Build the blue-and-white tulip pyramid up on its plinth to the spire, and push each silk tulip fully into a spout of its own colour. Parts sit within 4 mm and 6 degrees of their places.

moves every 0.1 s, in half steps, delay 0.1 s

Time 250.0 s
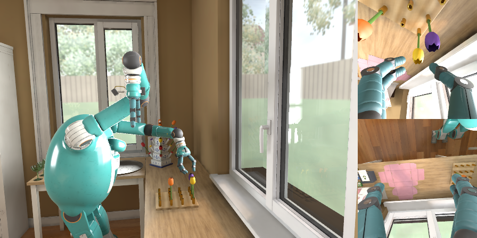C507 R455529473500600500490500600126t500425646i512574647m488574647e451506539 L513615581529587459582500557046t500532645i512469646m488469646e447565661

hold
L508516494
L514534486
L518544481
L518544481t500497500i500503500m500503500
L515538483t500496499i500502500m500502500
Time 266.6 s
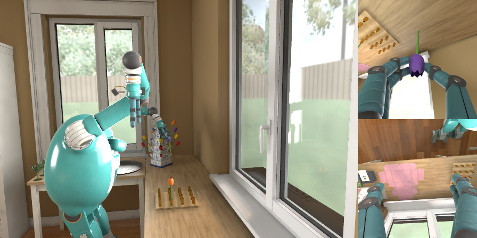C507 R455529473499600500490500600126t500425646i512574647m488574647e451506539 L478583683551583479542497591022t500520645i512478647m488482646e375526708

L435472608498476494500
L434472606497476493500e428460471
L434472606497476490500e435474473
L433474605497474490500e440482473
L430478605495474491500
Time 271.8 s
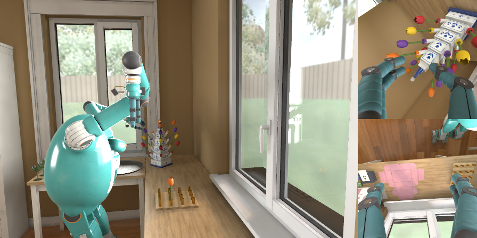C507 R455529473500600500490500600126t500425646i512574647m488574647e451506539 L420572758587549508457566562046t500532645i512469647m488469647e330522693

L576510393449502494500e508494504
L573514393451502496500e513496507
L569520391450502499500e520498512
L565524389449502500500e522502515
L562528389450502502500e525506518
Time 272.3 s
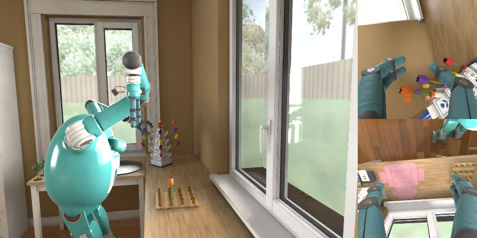C507 R455529473500600500490500600126t500425646i512574647m488574647e451506539 L441575727589544485460589524046t500532645i512469647m488469647e333520694

L558532387454504503500e530512522
L554534385454504506500e534516524
L551536385454504506500
L547538386455504508500
L543540384456506509500
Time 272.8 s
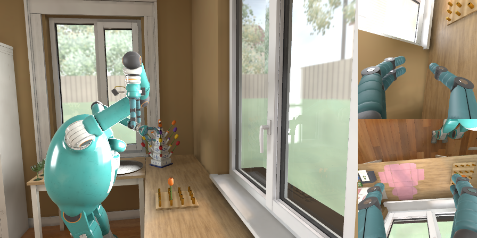C507 R455529473499600500490500600126t500425646i512574647m488574647e451506539 L456585695586536465456588484046t500532645i512469647m488469647e342524701

L539544382458506511500
L536546382459506512500
L532546383460506514500e607504522
L527548384460508514500
L523556382460508517500
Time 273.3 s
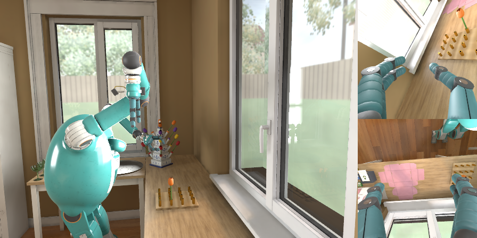C507 R455529473500600500490500600126t500425646i512574647m488574647e451506539 L465597662579529446444570455046t500532645i512469647m488469647e364528708

L520552381461508518500
L518552381464508519500e619556492
L515554381464508519500e614568483
L512556380465508520500e613574471
L512554380467510519500e608578459
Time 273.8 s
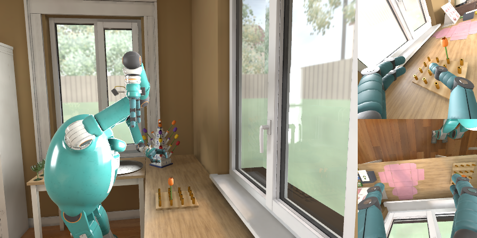C507 R455529473500600500490500600126t500425646i512574647m488574647e451506539 L470612628570519432431539440046t500532645i512469647m488469647e398540707

L511554379468512521500e598582450
L511552379469512522500e586582441
L516546385472510520500e574576436
L517540397477510519500e563568434
L520526420484508512500e546546448
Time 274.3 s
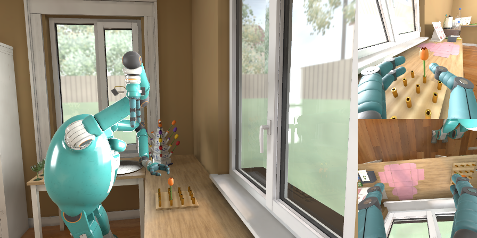C507 R455529473500600500490500600126t500425646i512574647m488574647e451506539 L473625595560510421420507440046t500532645i512469647m488469647e424562693

L520514445492504506500e530528463
L513506474
hold
hold
L498500501
L500500497
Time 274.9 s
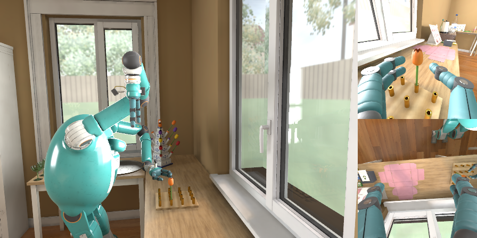C507 R455529473500600500490500600126t500425646i512574647m488574647e451506539 L477628585557508419418500442046t500532645i512469647m488469647e431570684

L510504484
L520508471
L525508464
L528506462t500497500i500503500m500503500
L524504466t500496499e520506471
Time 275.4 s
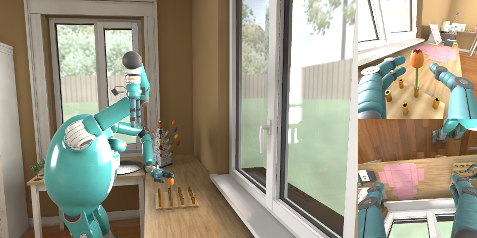C507 R455529473499600500490500600126t500425646i512574647m488574647e451506539 L480629580557508419418500442046t500532645i512469647m488469647e434572680

L518502475t500497500i500503500m500503500
L510500487t500495500i500505500m500505500
Li500505500m500505500
Lt500496500i500505500m500505500
Lt500495500i500505500m500505500
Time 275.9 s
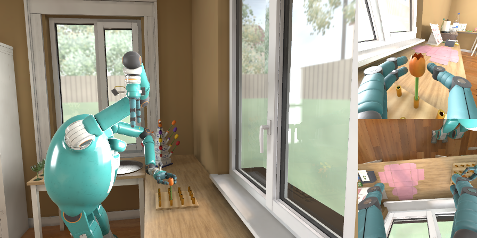C507 R455529473499600500490500600126t500425646i512574647m488574647e451506539 L484630574557508419418501442035t500527645i512474647m488475647e437574675

Li500505500m500505500
Lt500496500i500505500m500505500
Lt500499500i500501500m500501500
Lt500493497i500505498m500505498
Lt500487495i500509497m500509497
L500496500t500483494i500512496m500512496
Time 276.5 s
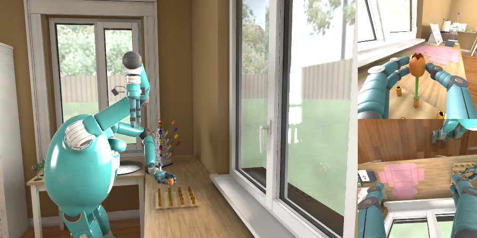C507 R455529473499600500490500600126t500425646i512574647m488574647e451506539 L484630575557508419418500442028t500523646i512479647m488479647e437574675

L500476500
L500452500i500513496m500512496
L499440508500500500500m500513496e499454521
L497442522e494450528
L495454558e472450548
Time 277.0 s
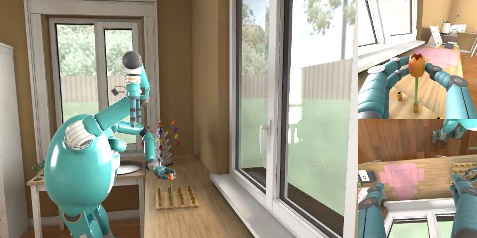C507 R455529473499600500490500600126t500425646i512574647m488574647e451506539 L484621575558508419418500442025t500521645i512479646m488479646e437568678

L490464593e450450566
L484466615e435444572
L479468621e428440570
L478466623e423438561
L475466622e420440551
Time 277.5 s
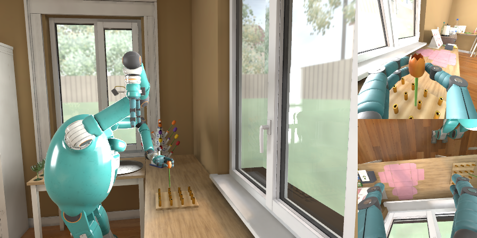C507 R455529473499600500490500600126t500425646i512574647m488574647e451506539 L481610600558509419419500442025t500521645i512479646m488480646e423552695

L472466622499498498500e417444543
L469468622498494497500e416454536
L468468620495490497500
L465466620493484495500
L462466620494480492500
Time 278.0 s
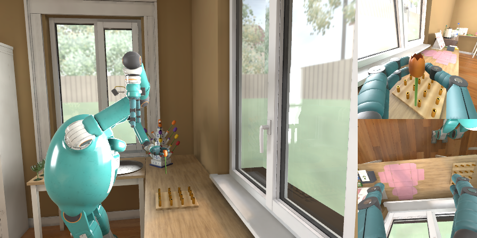C507 R455529473499600500490500600126t500425646i512574647m488574647e451506539 L473601634562507422422500438025t500521645i512480646m488480646e400538707

L461468618493480491500
L461468618493480491500
L461468618493478491500
L458466618493476491500
L456468615493474491500
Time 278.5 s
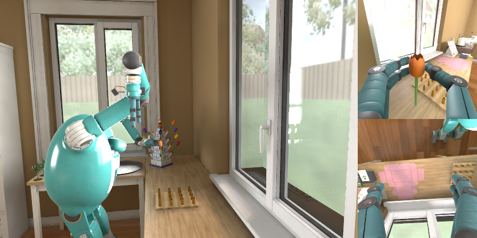C507 R455529473499600500490500600126t500425646i512574647m488574647e451506539 L463592668577497436436502423025t500521645i512480646m488480646e376532710

L453468614493474491500
L453468614491472489500
L453466614491472489500
L452466613491472489500
L451466611491470489500
